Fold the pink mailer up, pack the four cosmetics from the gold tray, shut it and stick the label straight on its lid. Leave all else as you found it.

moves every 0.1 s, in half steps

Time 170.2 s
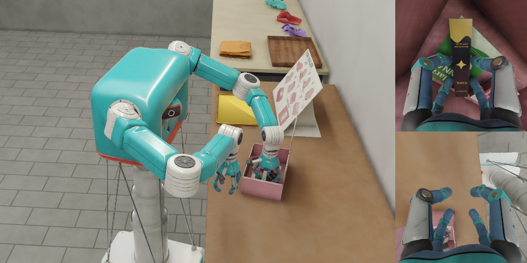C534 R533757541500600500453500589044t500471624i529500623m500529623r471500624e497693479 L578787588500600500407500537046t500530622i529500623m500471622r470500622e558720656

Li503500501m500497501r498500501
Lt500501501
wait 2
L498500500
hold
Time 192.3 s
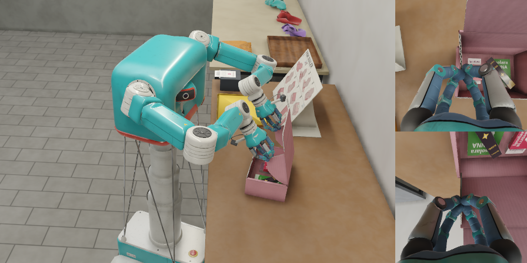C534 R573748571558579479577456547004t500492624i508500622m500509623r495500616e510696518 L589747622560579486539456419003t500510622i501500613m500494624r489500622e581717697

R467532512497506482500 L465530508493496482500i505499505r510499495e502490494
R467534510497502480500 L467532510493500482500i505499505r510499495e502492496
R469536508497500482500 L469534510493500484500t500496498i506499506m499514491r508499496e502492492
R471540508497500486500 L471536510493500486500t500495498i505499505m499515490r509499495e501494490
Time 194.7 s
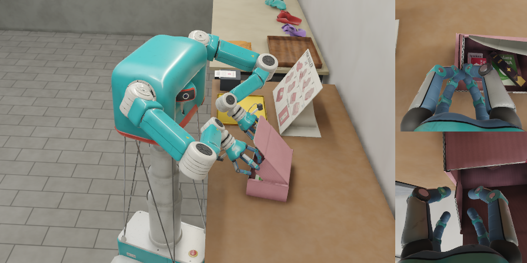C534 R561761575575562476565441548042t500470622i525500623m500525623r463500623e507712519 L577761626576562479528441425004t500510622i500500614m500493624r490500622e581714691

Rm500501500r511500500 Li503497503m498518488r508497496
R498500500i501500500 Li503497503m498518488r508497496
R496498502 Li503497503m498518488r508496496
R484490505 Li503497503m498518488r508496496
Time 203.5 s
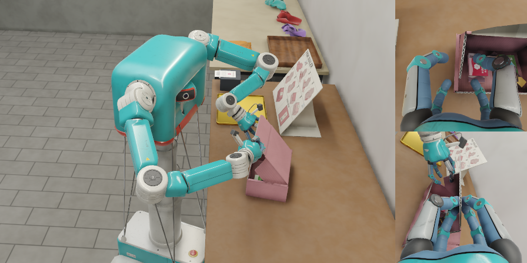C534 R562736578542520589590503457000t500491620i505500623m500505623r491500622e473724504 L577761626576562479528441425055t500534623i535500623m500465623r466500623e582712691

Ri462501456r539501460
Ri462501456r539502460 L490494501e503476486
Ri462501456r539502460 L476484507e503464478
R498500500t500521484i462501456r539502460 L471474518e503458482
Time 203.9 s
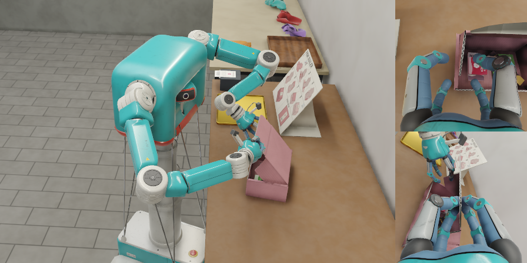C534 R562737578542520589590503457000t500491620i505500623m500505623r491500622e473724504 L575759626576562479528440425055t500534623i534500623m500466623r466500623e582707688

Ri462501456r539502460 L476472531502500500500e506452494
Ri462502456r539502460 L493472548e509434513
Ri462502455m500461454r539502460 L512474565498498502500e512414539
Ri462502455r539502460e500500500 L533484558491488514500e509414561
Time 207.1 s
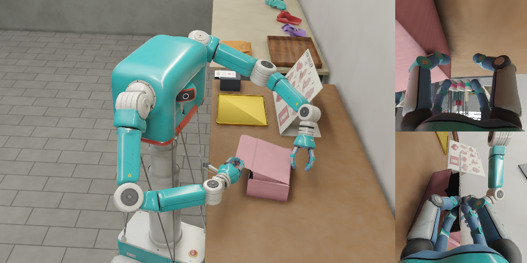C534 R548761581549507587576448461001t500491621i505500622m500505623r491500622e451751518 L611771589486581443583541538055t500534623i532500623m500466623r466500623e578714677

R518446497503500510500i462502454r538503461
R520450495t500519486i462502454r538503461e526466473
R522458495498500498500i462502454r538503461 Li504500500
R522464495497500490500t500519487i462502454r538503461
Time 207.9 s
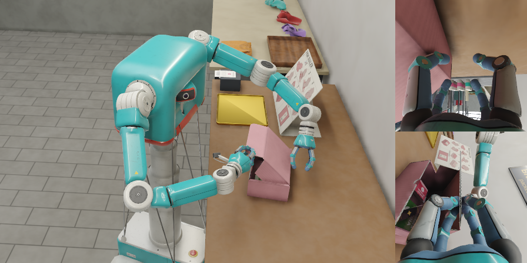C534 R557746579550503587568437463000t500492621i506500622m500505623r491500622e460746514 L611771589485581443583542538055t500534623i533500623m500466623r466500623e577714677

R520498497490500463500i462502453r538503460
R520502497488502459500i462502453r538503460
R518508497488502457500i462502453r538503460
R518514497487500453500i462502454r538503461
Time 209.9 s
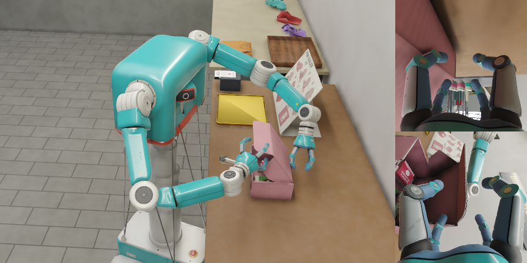C534 R562742575551500586561429464079t500455623i552500622m500547623r452500623e465748517 L610771589485581443583542538055t500534623i537500623m500466623r466500623e577714677

R477486473507500526500i496500501r498500500 Li499500500
R474492462505500514500m500498500r503500500
R472494458502496506500 Li498500500
R476490461494492502500 Li498500500
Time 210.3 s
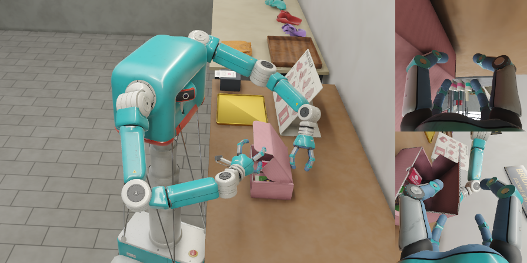C534 R557740567549504587569437464078t500454623i547500623m500546623r453500623e460743512 L610771589485581443583542538055t500534623i536500623m500466623r466500623e577714677

R486484467484484495500 Li498500500
R493478478475472489500i499500500
R503468488463460484500
R508464494453454479500e585430481
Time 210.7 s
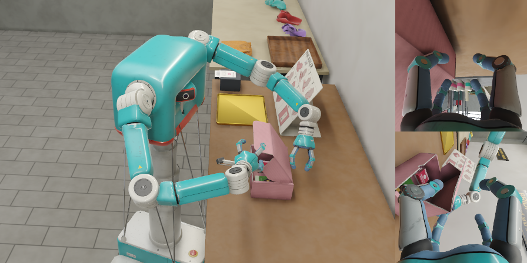C534 R556735563528521594567426496078t500454623i546500623m500546623r454500623e467735507 L610771589485581443582542538055t500534623i534500623m500466623r466500623e577714677

R512460499449450475500e593424489
R514460505449448475500e594426501
R517466513451450475500e594430511
R519474519453452477500
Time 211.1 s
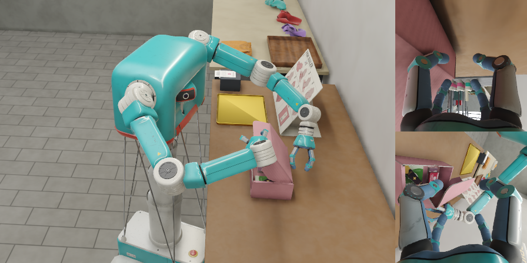C534 R559728564500552585543423547078t500454623i546500623m500546623r454500623e487719507 L610772589485581443582542538055t500534623i534500623m500466623r466500623e577714677

R521482527457458480500
R524490537461462480500
R529498550459460480500
R535502560457456480500
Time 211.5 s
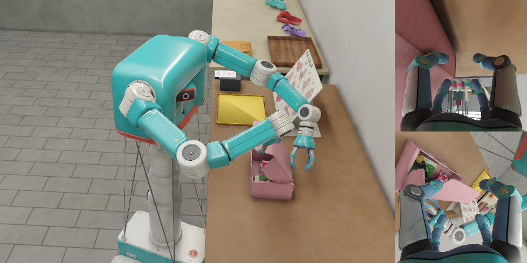C534 R565726572486577563512438578078t500454623i546500623m500546623r454500623e505708515 L610771589485581443583542538055t500534623i534500623m500466623r466500623e577714677

R536502566455456477500
R536502566455456477500
R534504564455456477500
R534504564457454478500
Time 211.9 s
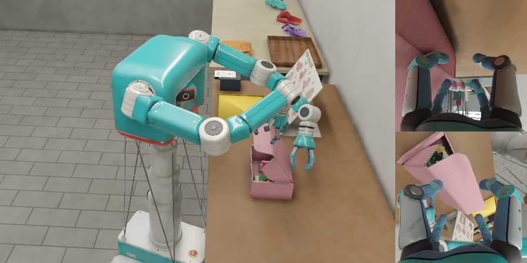C534 R574727585484595528473469591078t500454623i546500623m500546623r454500623e521697531 L610771589485581443582542538055t500534623i534500623m500466623r466500623e577714677

R534504566457454478500e547438583
R533504562459458478500e538438580
R520502537475476485500e519460549
R505502512490492493500e505484516
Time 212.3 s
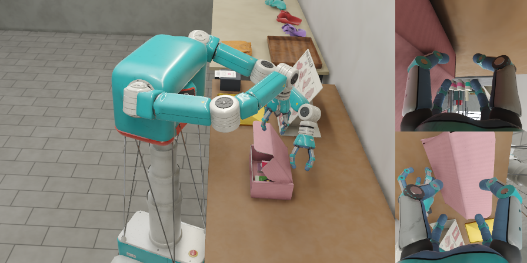C534 R580728595493600502449495586078t500454623i546500623m500546623r454500623e528686547 L610771589485581443583542538055t500534623i534500623m500466623r466500623e577714677

hold
hold
hold
hold
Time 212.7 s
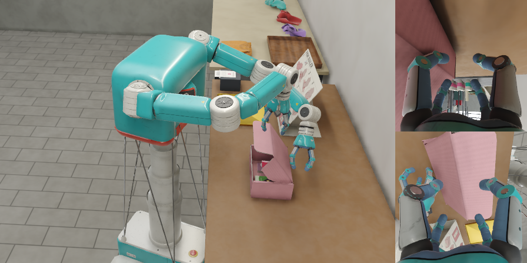C534 R580728595493600501449496586078t500454623i546500623m500546623r454500623e529686547 L610771589485581443582542538055t500534623i534500623m500466623r466500623e577714677

R496502500
hold
hold
hold
R484522503500490500500 L499502512500490500500
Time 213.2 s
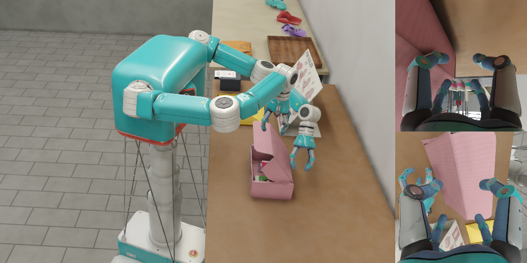C534 R579728594494600501448495585078t500454623i546500623m500546623r454500623e528686547 L610771589486581443582542539055t500534623i534500623m500466623r466500623e577714677

R472542504500480500500 L499502524500480500500
R468548504500478500500 L498502528500478500500
R468548504500480500500 L499500526500480500500
R464550504500488496500 L497500516500488500500
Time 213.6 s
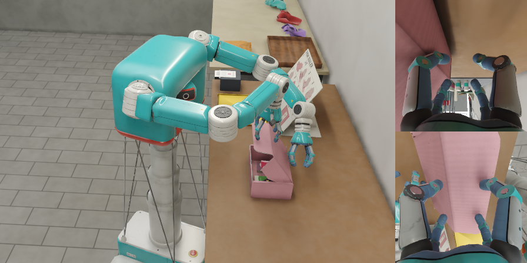C534 R572739595494600501435495576078t500454623i546500623m500546623r454500623e527692543 L611771594495581442575541551055t500534623i533500623m500466623r466500623e581713687

R462548504499494488500
R462544502498500470500
R466542502496502456500 L498502500i502500500
R480534501497500454500
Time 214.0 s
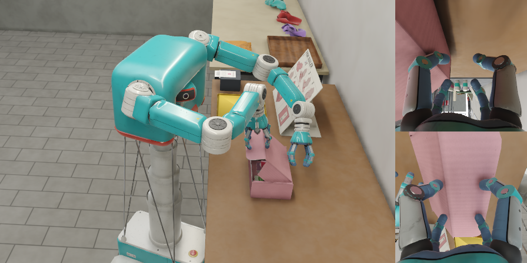C534 R566748596519598498436513576078t500454623i546500623m500546623r454500623e522698534 L611771595495581442575541551055t500534623i533500623m500466623r466500623e581713689

R496526502496500458500
R508524500498500468500
R514524501499500478500
R520522497498500492500 Li503500501
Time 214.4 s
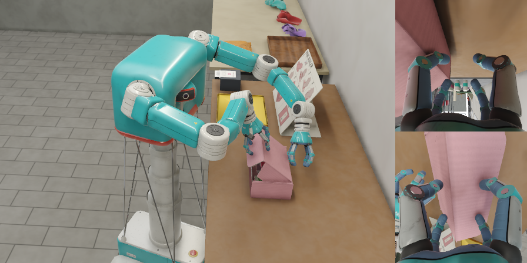C534 R568753596539592497440527575079t500454623i546500623m500547623r454500623e519701530 L611771595495581442575541551055t500534623i533500623m500466623r466500623e581713688

R524522497500500506500m500498501
R528522498501500514500
R530520500501500518500 L498502500500498500500
R530520498501500518500i499500500m500496500 Li503500500
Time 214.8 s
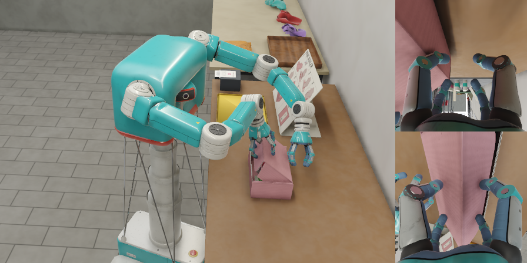C534 R573757595528596498437520575080t500454623i546500623m500548623r454500623e521703533 L611771595496581442575541552055t500534623i533500623m500466623r466500623e581713688

R526518499501500518500
R516512499i498500500m500495500
Li504500500
hold
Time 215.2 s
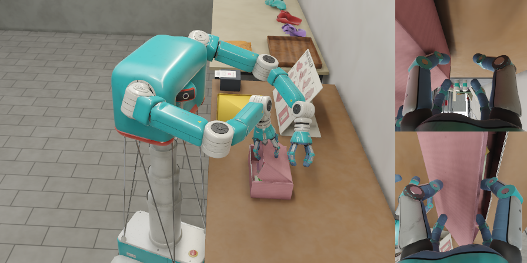C534 R576758595522598499436515575080t500454623i546500623m500547623r454500623e523703536 L611771595496581442575541552055t500534623i533500623m500466623r466500623e581713688

R502502500m500495501
R502504500
R498512500498502494500i497500501m500494501
R492520500499502486500m500494500
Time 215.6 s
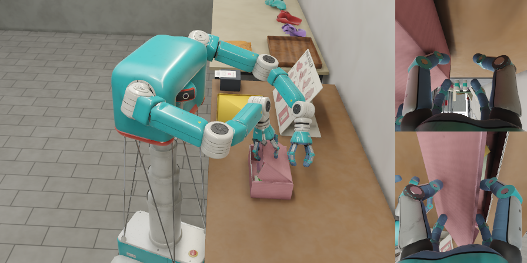C534 R575760595525597498437518575078t500454623i545500623m500546624r454500623e523704536 L611771595496581442575541552055t500534623i533500623m500466623r466500623e581713688

R488522499499500480500 Li505500501
R488524499497500478500
R486522501497500476500
R484520499497500474500i499500500
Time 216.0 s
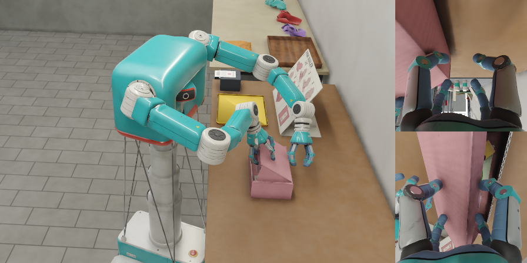C534 R573764595541591497440529575078t500454623i544500624m500545623r454500623e520707532 L611771595496581442575541552055t500534623i534500623m500466623r466500623e581713688

R480522499498502472500t500501500
R474520501497502474500
R470510502500500504500i500500499
R468502502502500536500t500502500r501500501
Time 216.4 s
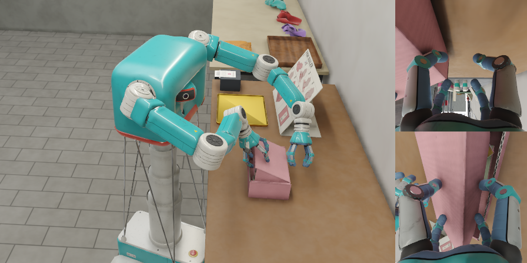C534 R568766595546589497442533575078t500453623i545500623m500544623r452500623e517711530 L610772594495581442575541552055t500534623i537500624m500466623r466500623e581713688

R474502503503500550500i500500499m500498499r503500500 Li498500499
R480508505505500552500t500503500r504500501 Li497500499
R484516503503500546500r506500500
R488520503502500538500i501500500m500502500r506500500 Li498500500
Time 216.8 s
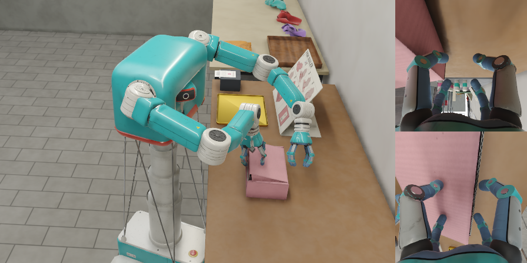C534 R563768596512599499435508576074t500455623i545500623m500542623r452500623e520708533 L611772595496581442575541552055t500534623i535500623m500466623r466500623e581713689

R492524502502500528500r506500500
R494524502501500518500t500499499m500503500r506500500
R496518500t500499500m500502500
R498510500500500502500r505500500
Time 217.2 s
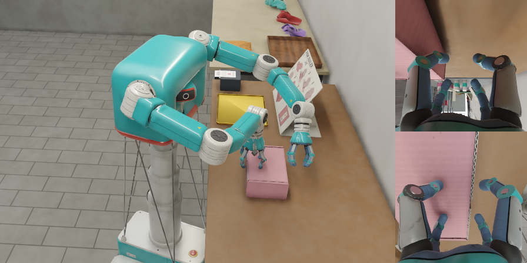C534 R562772596500600500435500576077t500455623i546500623m500545623r455500623e522710536 L611772595496581442575541552055t500534623i534500623m500466623r466500623e581713689

hold
hold
R502478494t500504500i496500500m500495500r506500500 L498474504t500495500i496500500m500504500r504500500
R509452482t500512500i488500500m500488500r513500500 L495448512t500494500i495500500m500505500
